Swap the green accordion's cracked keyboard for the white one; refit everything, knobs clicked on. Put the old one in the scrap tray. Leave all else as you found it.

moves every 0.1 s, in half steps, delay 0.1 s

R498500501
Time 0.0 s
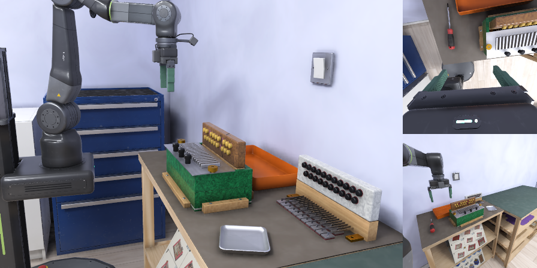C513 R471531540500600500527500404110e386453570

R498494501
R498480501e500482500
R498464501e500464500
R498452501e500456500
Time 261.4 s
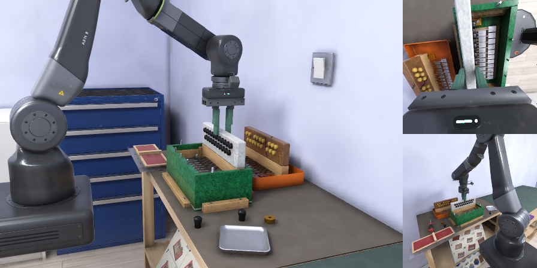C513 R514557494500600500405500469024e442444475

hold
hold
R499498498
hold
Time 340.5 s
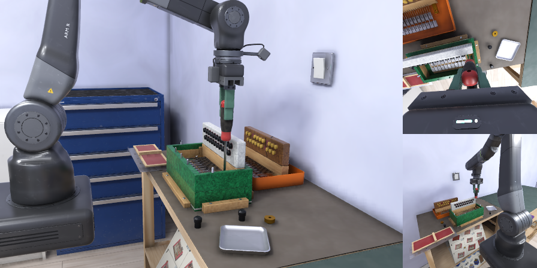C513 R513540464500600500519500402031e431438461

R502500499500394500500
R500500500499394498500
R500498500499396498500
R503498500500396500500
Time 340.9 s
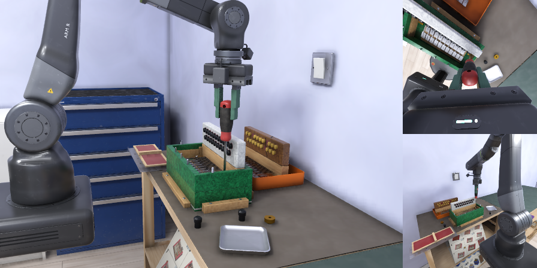C513 R514540464500600501589500454031e432438461

R503498500500394500500
R501498502500394500500
R496500501500402497500
R496508501500440497500
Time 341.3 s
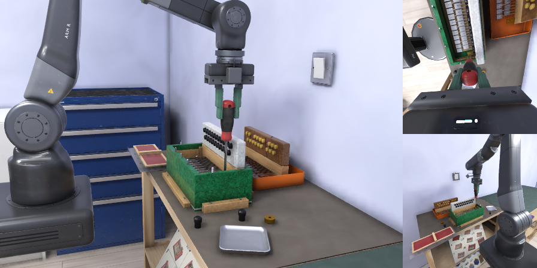C513 R514540464500600500595500532031e433438462

R500514500500486500500
R500510500500542500500
R499506498500584503500
R498506497500602503500
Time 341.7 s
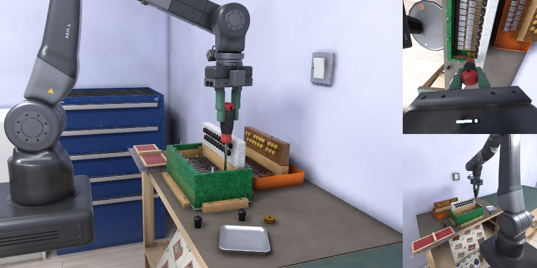C513 R514541464500600501590499544031e433438462

R494506499498608501500
R494506499498608501500
R494506502498606501500
R497506500500608503500
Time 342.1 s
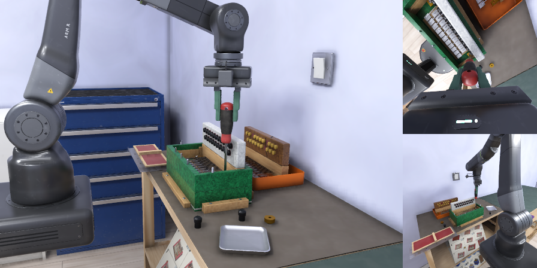C513 R514541464501600501595500468031e433438462

R493506497501608502500
R494506499501608502500
R496506501500606503500
R497506502500606503500
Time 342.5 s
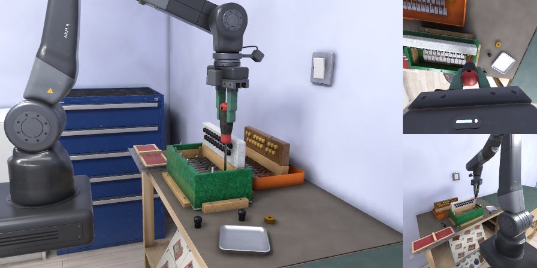C513 R513542464501600501543501410031e432438461

R497506502500608503500
R497506502500608503500
R498506504500608503500
R496506501501608502500
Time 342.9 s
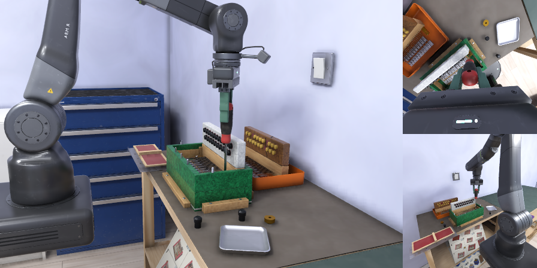C513 R513542464501600501465501406031e432438462

R498506501501606502500
R498506501501606502500
R500506503500608503500
R501506502500608503500
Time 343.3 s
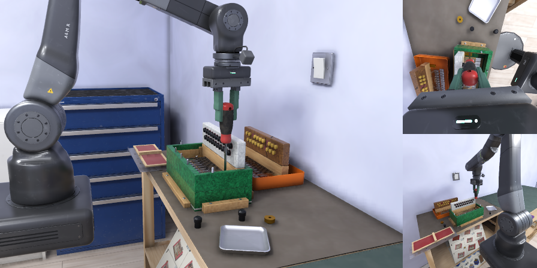C513 R514542465501600501408501460031e432438462

R500506500501606502500
R498506501500608500500
R498506501500608500500
R499506498501606502500
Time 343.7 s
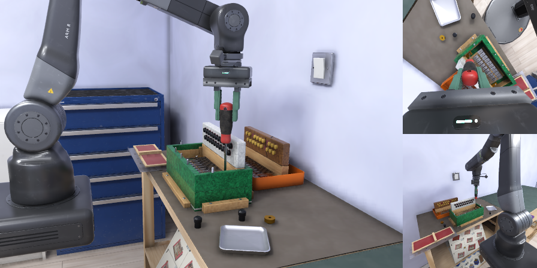C513 R514542465501600501408500539031e433438462

R500506497501600502500
R503506500500564503500
R500506503498524501500
hold
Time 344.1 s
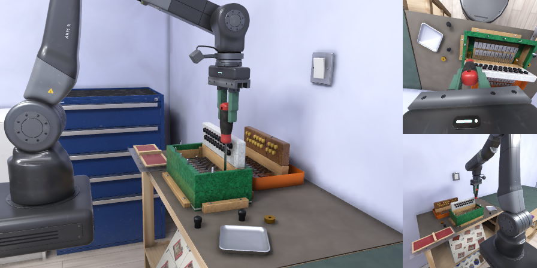C513 R514542465500600501451499587031e433439462

hold
R497496500
R497488500500494500500
R497488500500456500500
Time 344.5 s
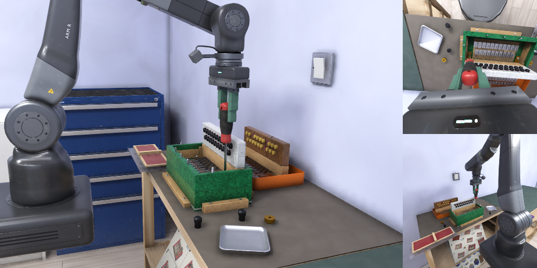C513 R514541465500600500452500588031e433439462

R497494502500416500500
R497498502500398500500
R496498501500394500500
R496498501500396500500
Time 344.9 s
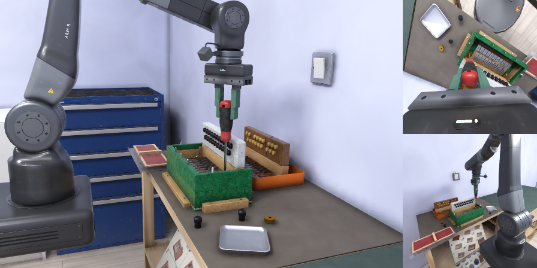C513 R514540465500600500414500552031e432438462

R496498501500396500500
R495498496502394499500
R494498495502394499500
R498498497500396500500
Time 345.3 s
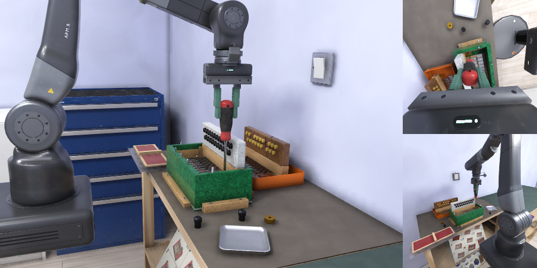C513 R514540465500600500401500484031e431438462

R498500497500396500500
R498500497500394500500
R496498498499394498500
R499498498499396498500
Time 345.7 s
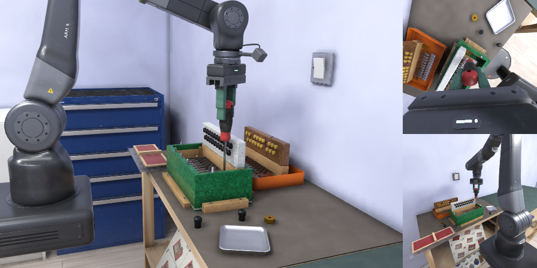C513 R513540464500600501451501413031e431438461

R500498497500396500500
R500500497500394500500
R502500499500394500500
R497498500499396498500
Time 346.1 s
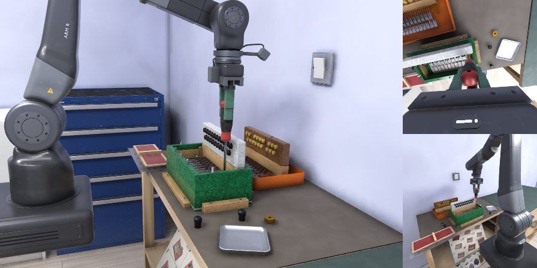C513 R513540464500600501529501404031e432438461

R498498497500396497500
R500498497502394499500
R503498500500394500500
R501498502499396498500
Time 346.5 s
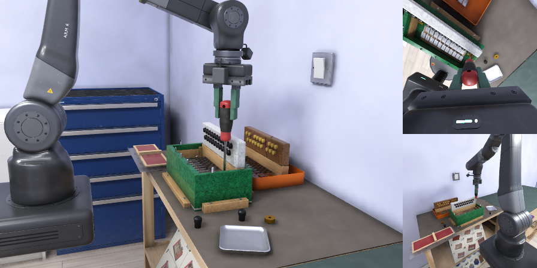C513 R513540464500600501584500445031e432438461

R500498503499396498500
R501498502500394500500
R501500502500402500500
R500508500500440500500
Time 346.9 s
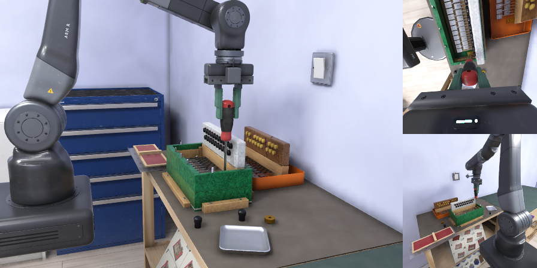C513 R514540464500600500595500532031e432438462

R498516501500486500500
R496512498502540499500
R494506495502584499500
R494506499500604500500
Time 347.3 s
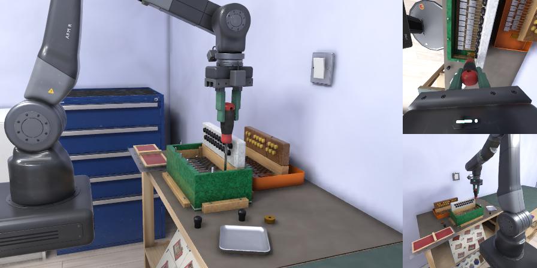C513 R514542464500600501589500545031e433439462

R497506500500608503500
R497506500500606503500
R496506498501606502500
R494506502498608501500
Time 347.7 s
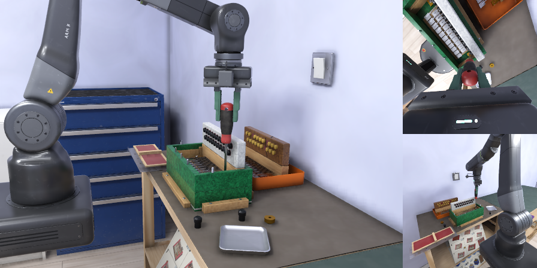C513 R514542464500600501597500478031e433438461

R494506502498608501500
R498506501500608503500
R494506499501608502500
R494506499501606502500
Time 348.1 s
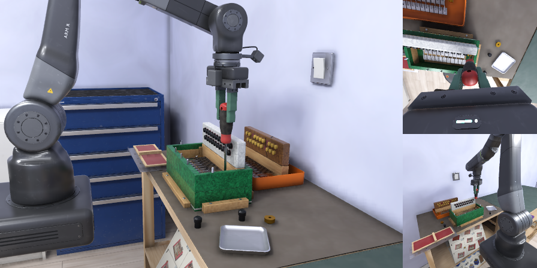C513 R513542464500600501543500410031e432438462

R498506501500606503500
R497506502500608503500
R496506505498608501500
R498506501500608503500
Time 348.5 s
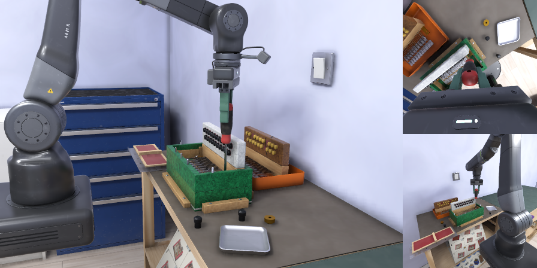C513 R513542464501600501465501406031e432438462

R500506503500608503500
R497506500501606502500
R497506500501606502500
R501506502500608503500
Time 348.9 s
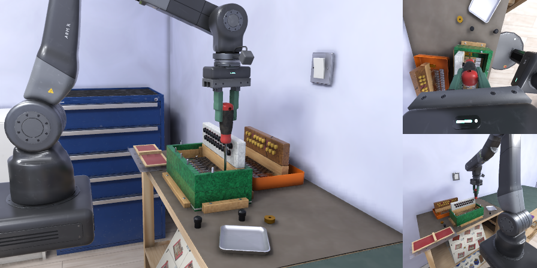C513 R513542465501600501408501460031e432438462

R500506503500608503500
R501506502500608503500
R499506498501608502500
R499506498501606502500
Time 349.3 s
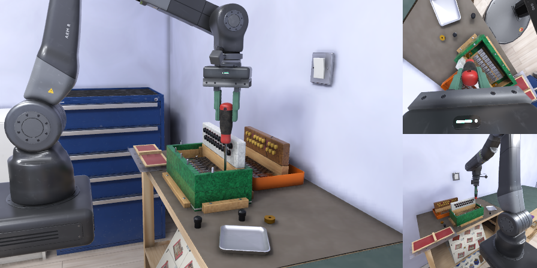C513 R514542465501600501404501529031e433439462

R499506498501600502500
R500506500500564503500
hold
R498506501
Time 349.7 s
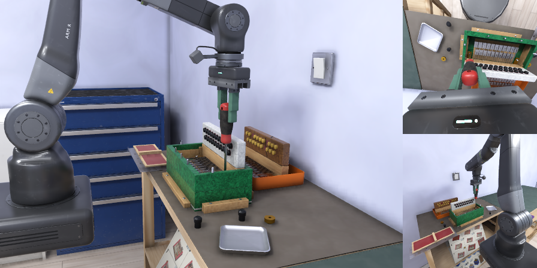C513 R515542465500600501451500587031e433439462

R496506501500502500500
hold
hold
R498496501
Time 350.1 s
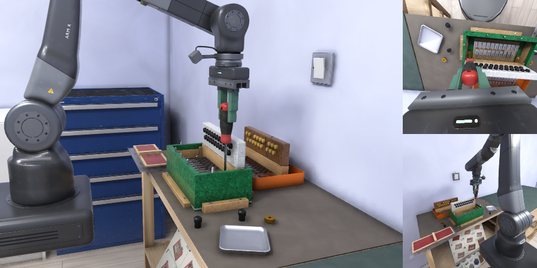C513 R514542465501600500452500588031e433439462

R499488498501494502500
R496488501500456500500
R498494501500416500500
R497498502500398500500
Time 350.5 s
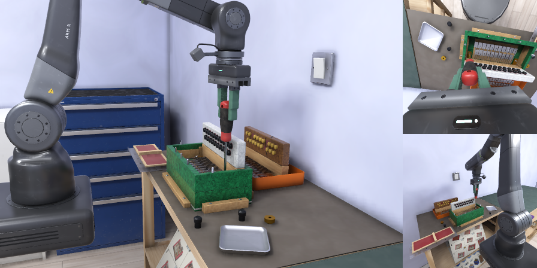C513 R514540465500600501440500580031e432438462

R497498502500396500500
R496498501500396500500
R496498501500394500500
R493498497502394499500
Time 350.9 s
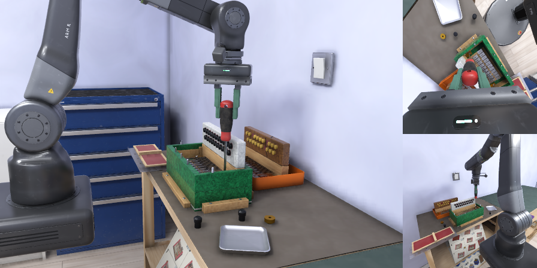C513 R514540465500600500401500515031e432438462

R495498496502394499500
R496498498500396500500
R494500499499396498500
R494500499499394498500
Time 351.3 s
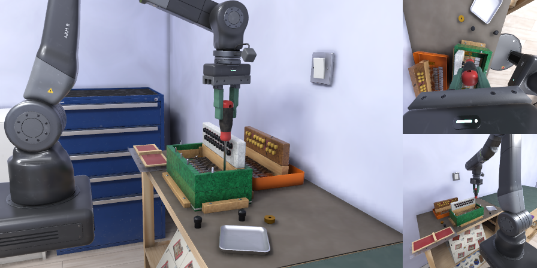C513 R513540465500600501421500439031e432438462

R499498496500394500500
R499498496500396500500
R500498497500396500500
R500498497500394500500
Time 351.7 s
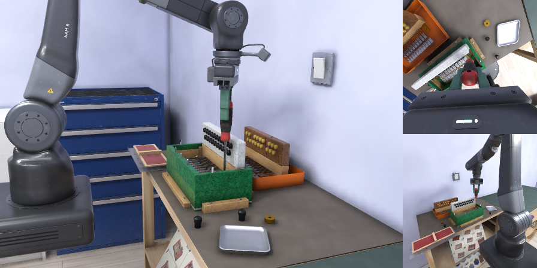C513 R513540464500600501479500402031e431438461

R500500497500394500500
R497500495500396497500
R498498497500396497500
R502496499500394500500
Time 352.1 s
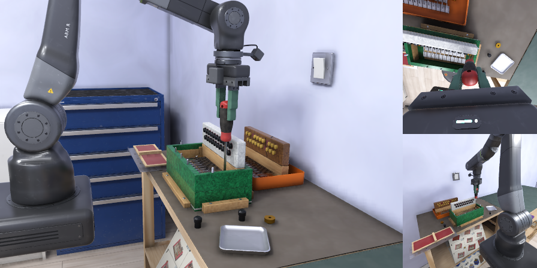C513 R513540464500600501564500423031e431438461

R504498499500394500500
R501500502499396498500
R500500503499396498500
R501498502500394500500
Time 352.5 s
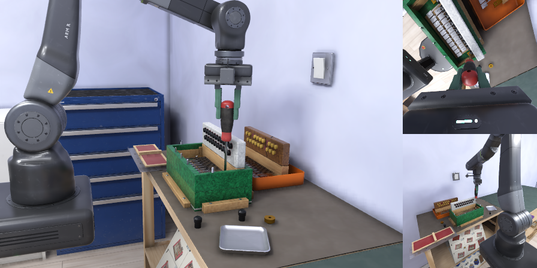C513 R514540463500600501598500483031e432438461

R502500499502402499500
R499508498502440499500
R497514500500486500500
R497510500500540500500
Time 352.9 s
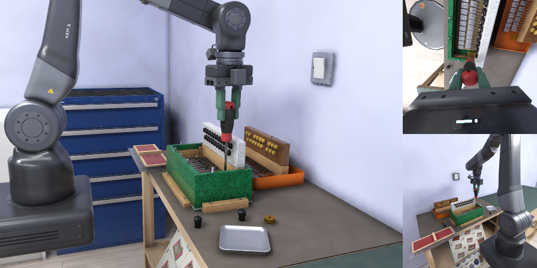C513 R514541464500600501584499555031e433439461

R497506500498584501500
R496506501498604501500
R496506501498606501500
R493506497500606500500
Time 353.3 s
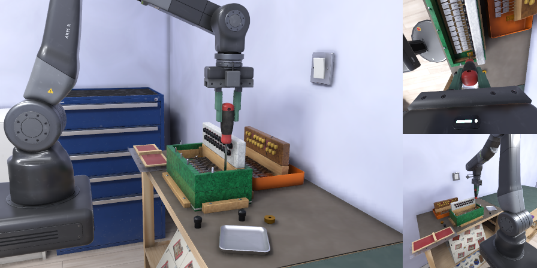C513 R514542464500600501598500517031e433439462

R495506496501608502500
R497506500500608503500
R496506501500608503500
R494506502498608501500
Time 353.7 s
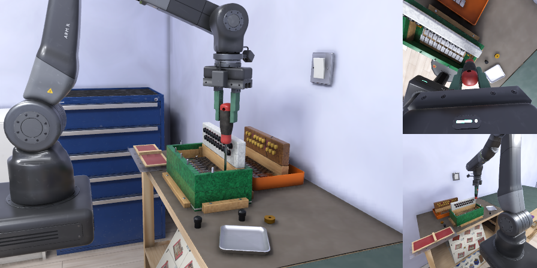C513 R514542464501600502581500441031e433438461

R495506503498606501500
R497506502500606503500
R497506502500608503500
R497506502500608503500
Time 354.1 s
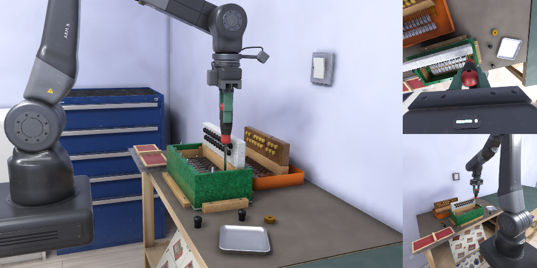C513 R513542464501600501514501401031e432438462

R500506503500608503500
R496506501501608502500
R497506500501606502500
R500506503500606503500
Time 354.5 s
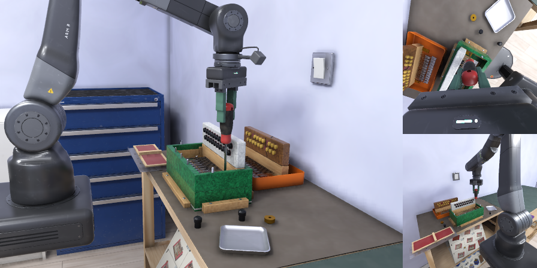C513 R513542465501600501431501428031e432438462

R500506503500608503500
R501506502500608503500
R500506500501608502500
R499506498501606502500
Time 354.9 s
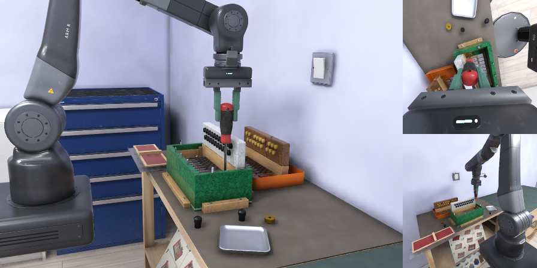C513 R514542465500600501400500499031e433439462

R498506501500606500500
R503506500500608503500
R499506498501600502500
R497506500500562500500
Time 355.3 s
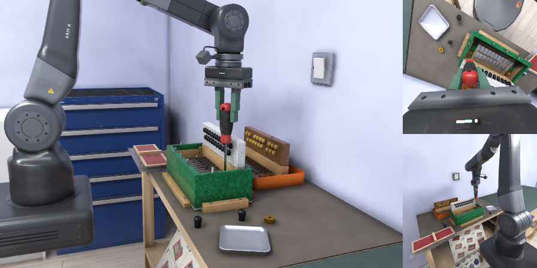C513 R514542465500600500430500571031e433439462

R497506500500524500500
hold
hold
R496506501500490500500
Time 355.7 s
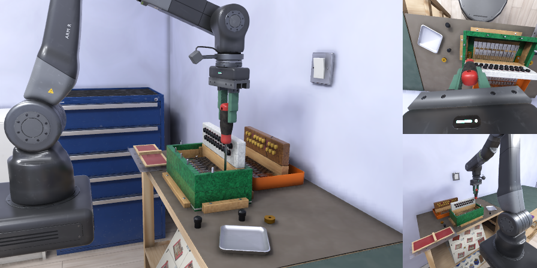C513 R514542465501600501452500588031e433439462

R496506501500480500500
R501506502500484503500
R501506502500494503500
hold
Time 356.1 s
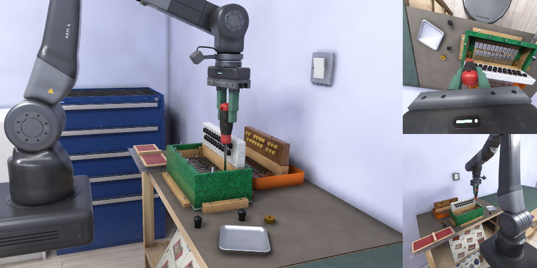C513 R515542465500600501444500583031e433439462

hold
R498496501
R498488501
R498488501
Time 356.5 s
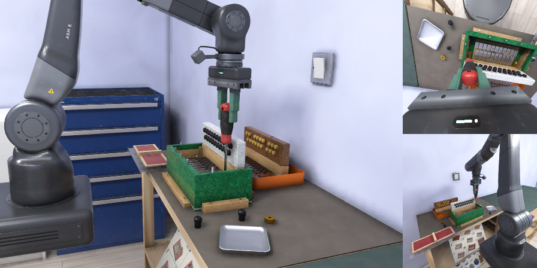C513 R515542465500600500443500582031e433439462

R497494500500494500500
R496498501500456500500
R494498499502418499500
R494498499502400499500
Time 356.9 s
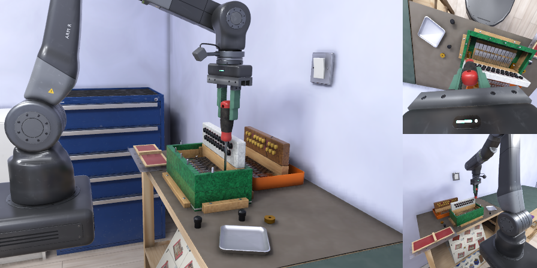C513 R514540465500600500432500574031e433439462

R494498502499398498500
R494498502499398498500
R496498501500398500500
R496498498500398500500
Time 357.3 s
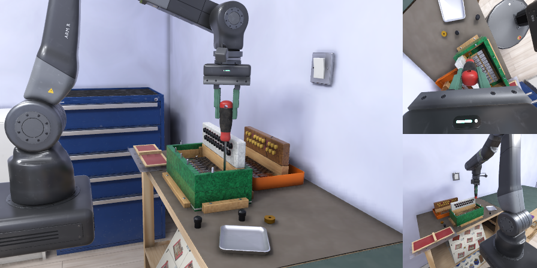C513 R514540465500600500400500506031e432438462

R496500498500398500500
R496500498500396500500
R496498498500396500500
R498498497500398500500
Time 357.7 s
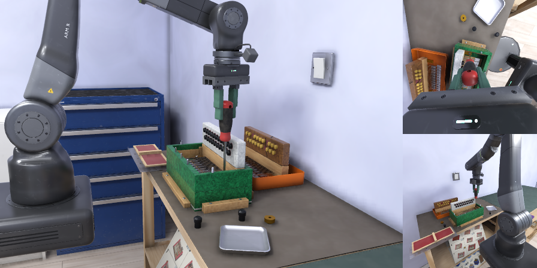C513 R513540465500600500425500434031e431438462

R498498497500398500500
R499500496500398500500
R498498494502398499500
R499498496502396499500
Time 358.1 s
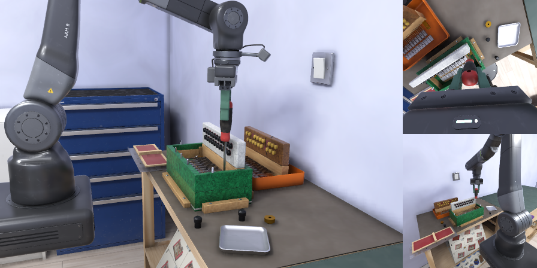C513 R513540464500600500494500400031e432438462

R499498498499396498500
R500500497499398498500
R500498500499398498500
R502498499500398500500
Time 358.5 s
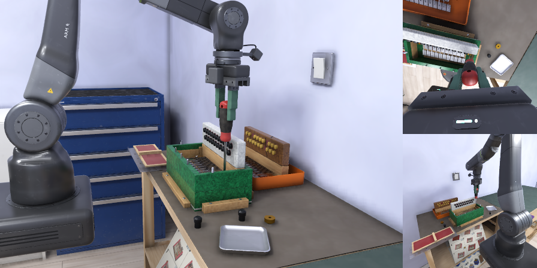C513 R513540464500600501566500425031e432438461

R502498499500396500500
R502500496502396499500
R500498500500398497500
R501498504499398498500
